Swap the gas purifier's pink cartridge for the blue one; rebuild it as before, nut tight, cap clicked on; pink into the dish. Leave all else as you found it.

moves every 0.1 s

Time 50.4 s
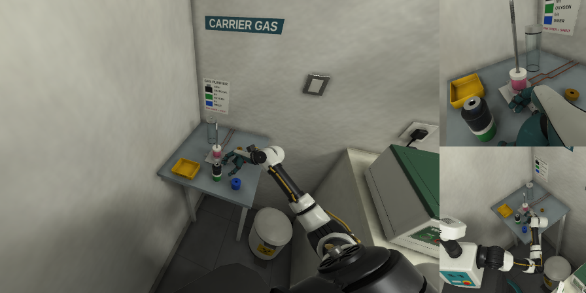C542 R510646373437574477466500594057t515511624i523582625m506583626r490541563l478539557e575621285 E475540

R525486540503500492500r500500502l500500502
R510486545504500491500
R496486546504500490500r500500502
R481487542503500491500
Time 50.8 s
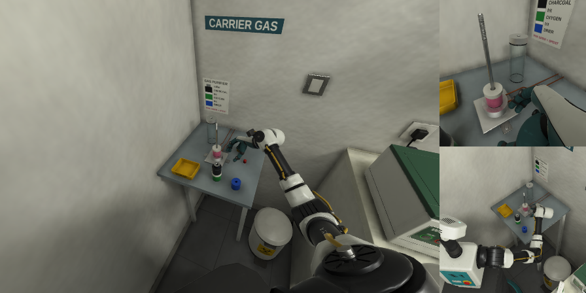C542 R516642391446582481466500594057t515511624i523582625m506583626r490541566l478539559e566616299 E475540

R471489534503500492500
R466495518502500494500
R466500504502500496500
R471504494
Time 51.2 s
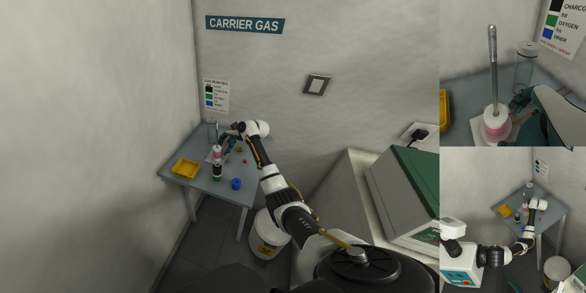C542 R504640400453586482465500594057t515511624i523582625m506583626r490540566l478539559e548614307 E475540

R476503492
R486502493
hold
hold
hold
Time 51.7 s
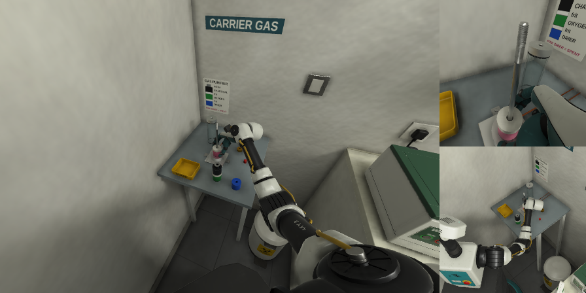C542 R499642398453587483466500594057t515511624i523582625m506583626r490540566l478539559e543616306 E475540

hold
R498498499t500506500i500494500m500494500
R497499499t500512500i500488500m500488500
Rt500512500i500488500m500488500
Rt500510500i500495500m500494500
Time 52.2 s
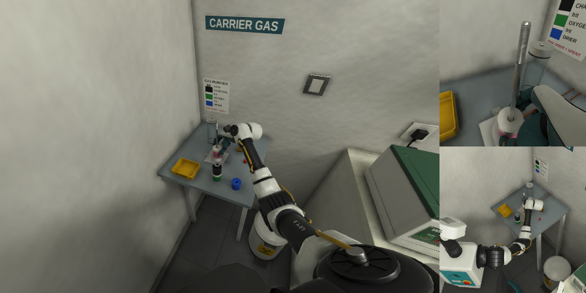C542 R498642398453587483465500594037t515520624i524572625m506573626r490540566l478539559e543616306 E475540

Rt500499500m500499500
R500498498t500507498i500496499m500496498r500500499l501500499
Rt501515496i499492498m500492497r500500497l501500497
R499496498t502521495i499490498m500490497
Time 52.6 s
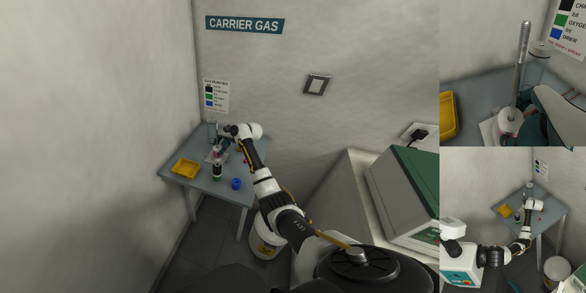C542 R498642398453587483465500594035t515521624i524571625m506572625r491540564l479539557e543616306 E475540

R499484499i499490498m500490497r500500497l501500497
R499470499t501521495i499488498m500489497r499500497
R500455499l500500498
R500447498r500500497l500500498
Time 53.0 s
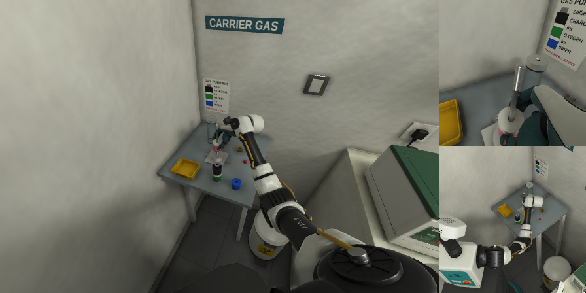C542 R498630398453587483466500594034t515521624i524570626m506571625r490540561l479539555e543615308 E475540

R500441499
R500441499i498490497r500501497l500501498
R499441499
R499441498
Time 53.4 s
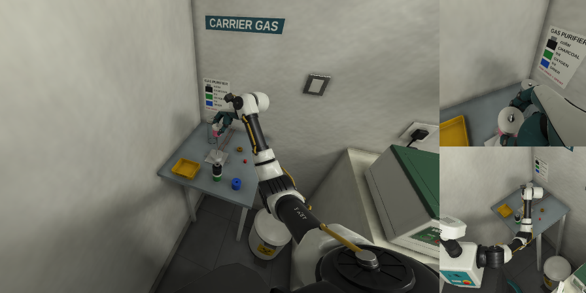C542 R498607398453587483466500594034t515521624i524570625m506571625r490541558l479540552e543607314 E475540

R500441498t503521495r500501498l500501499
R497443497
R484456490501498498500
R468472481501496496500r499501499l500501499
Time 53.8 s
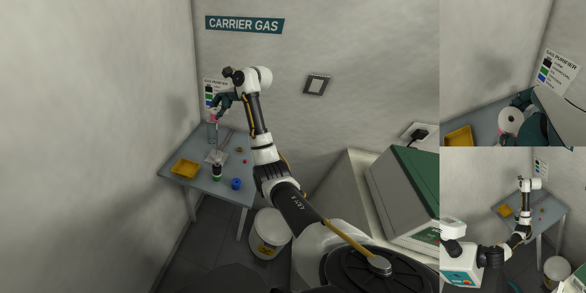C542 R496589397454587483465499594034t516521624i524570625m506571625r490542556l478541552e537598321 E475540

R456488474501493496500
R452500472501492498500
R456518474500491500500
R464535478500491500500
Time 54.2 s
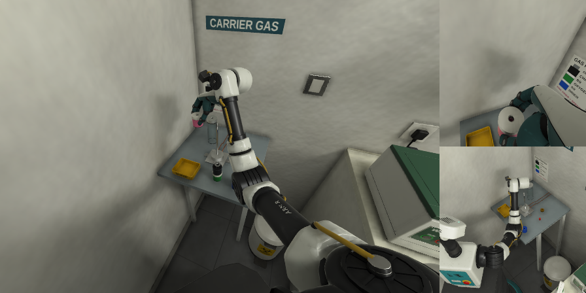C542 R477591386459589479454500589034t516521624i524570625m506571625r489542556l478542551e523600318 E475540

R475548484500491500500
R482553489500491500500
R487556492500492500500
R489556493500492500500
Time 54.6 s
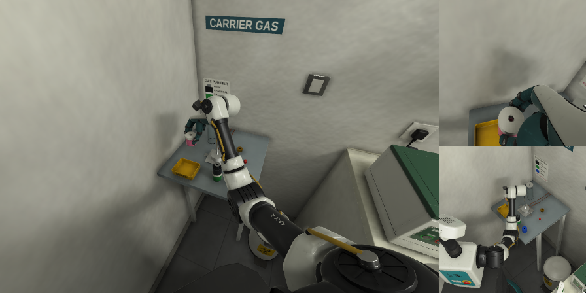C542 R470613382462589474444500583034t516521624i524570625m506571625r489542556l478542551e520610309 E475540

R490557493500493500500
R490553494500493501500
R492544495500495501500
R495532496501496500500
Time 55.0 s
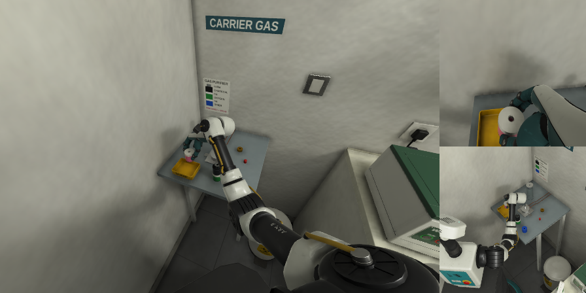C542 R467633380464588470437500577034t516521624i524570625m506571625r489542556l478542551e520616304 E475540

R497517497
Rt501522495r500501500
R499498499500500500500
hold
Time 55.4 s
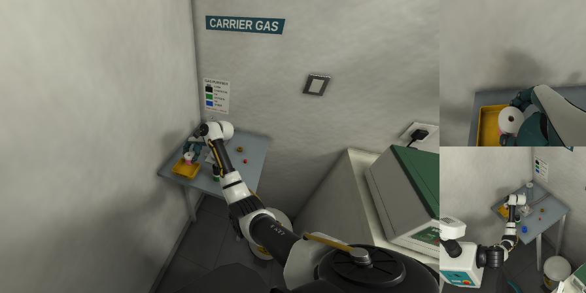C542 R466637380464589470436500577034t516521624i524570625m506571625r490543556l478542551e520617302 E475540

R500498499
R495501496
R486506491
R482513489501500500500
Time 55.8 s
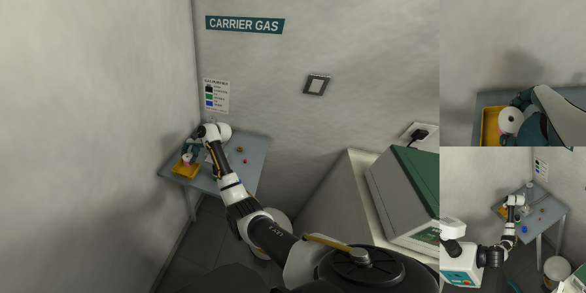C542 R463639378464589470436500577034t516521624i524570625m506571625r490543556l478542551e518618301 E475540

R486522491
R493524495
R498520498
R500510499
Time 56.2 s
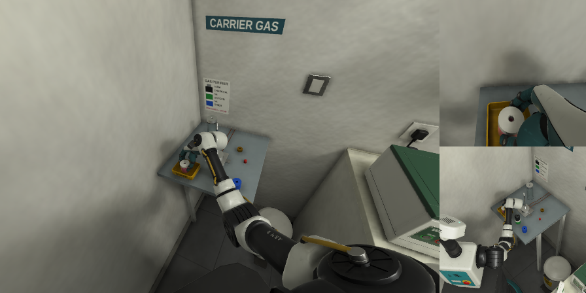C542 R461647377464589471436499577034t516521624i524570625m506571625r490543556l478542551e516620298 E475540

R500504498
hold
hold
Rt500511498i499495499m500495499
R500497499t501500500i500499500m500499500
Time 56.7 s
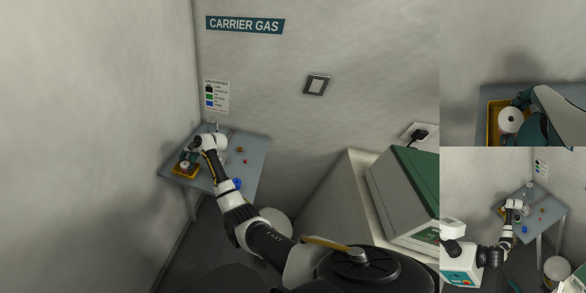C542 R461648377464589471436499577034t516521624i524570625m506571625r490543556l478542551e517620298 E475540

Rt500498500i500502500m500502500
Rt500496500i500504500m500504500
Rt500491500i500511500m500511500r500499502l500499501
R500496499t499491500i500510500m500511500r500500504l501497503
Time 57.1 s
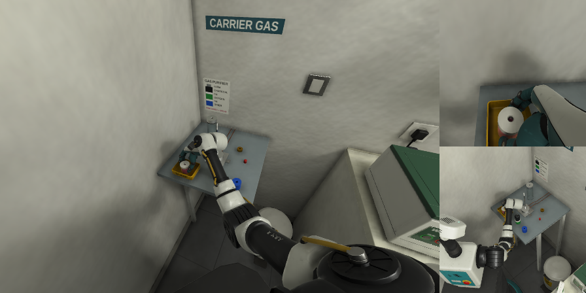C542 R461648377464589471436499577045t516516625i524576625m506576626r490543556l478542551e517620298 E475540

R503484502t499495500m500507500r500499504l500499503
R509471502r501497504l500500504
R522463493500501500500r500498504l501499505
R533465480499502501500r500499505l501500503
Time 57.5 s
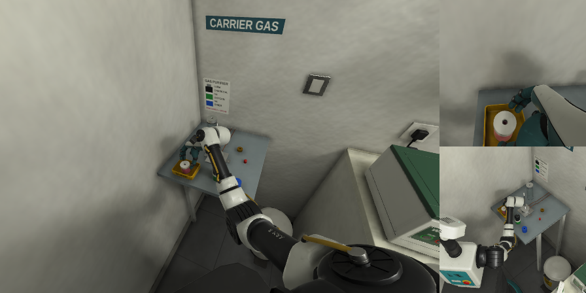C542 R465639377464589471436499577057t515511625i524583625m506583626r490540562l478540556e519620299 E475540

R540470470498503502500
R543474465498503502500l500500502
R543477463498502502500r500500501l500500501
R544478464498502502500
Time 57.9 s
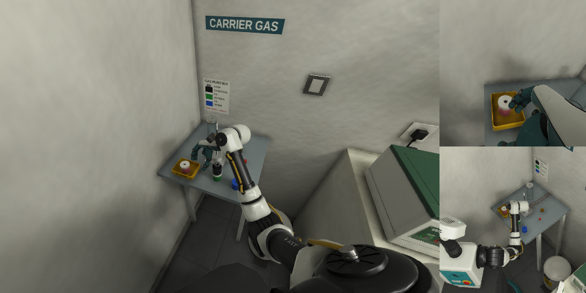C542 R481629364461588472440499580057t515511625i524583625m506583626r490540566l478540559e537627293 E475540

R543480466498503502500l500499501
R542483469498503502500
R537488475498502502500
R532493483498502502500l501500500
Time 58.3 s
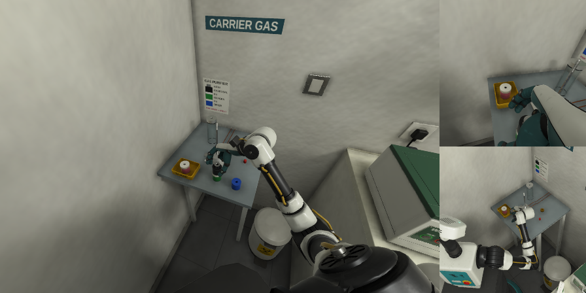C542 R498622353457586472443499582057t515511625i524583625m506583626r490540566l478539560e569623288 E475540

R529497488
R528499490498502501500
R531506496498502502500
R535514503498503502500
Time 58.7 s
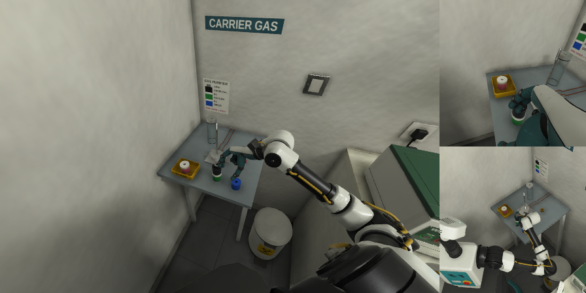C542 R509622349455584471445499584057t515511625i524583625m506583626r490540566l479539559e598601284 E475540

R538521511498503502500
R537527519499503502500
R533530524499503502500
R526527521
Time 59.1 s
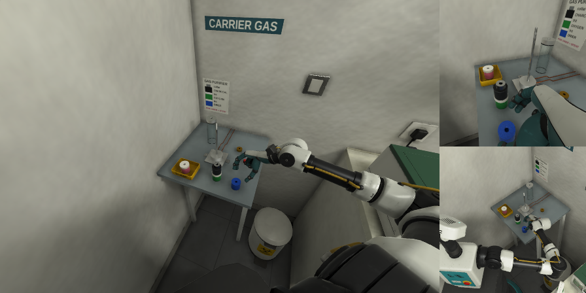C542 R524633355451582471449500586057t515511625i524583625m506583626r490540566l479539559e608583284 E475540

R518518514500502501500
R509508506500501500500
hold
hold
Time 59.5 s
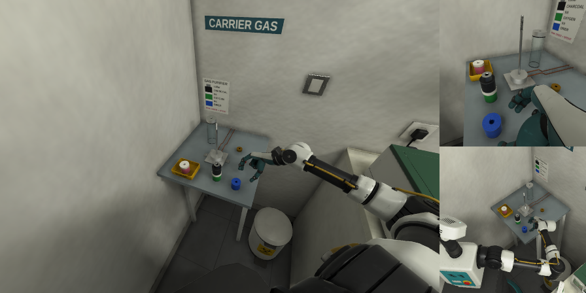C542 R530638359450582471450500587057t515511625i524583625m506583626r490540566l479539559e606587283 E475540

hold
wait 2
R499499500
R499500501
hold
